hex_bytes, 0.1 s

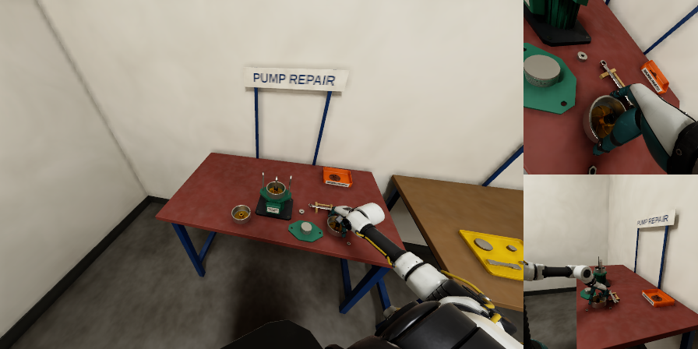R 356 700 505, 1 100 0, -17 0 98, 96, tips 15 -12 123, 24 104 125, 6 106 125, -10 40 66, -21 39 60. Base. Camera 733, 0 62 79, 100 0 0

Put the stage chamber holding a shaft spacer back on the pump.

80080080080080080029A8017E9802800800800800800800800800800800800800800800800
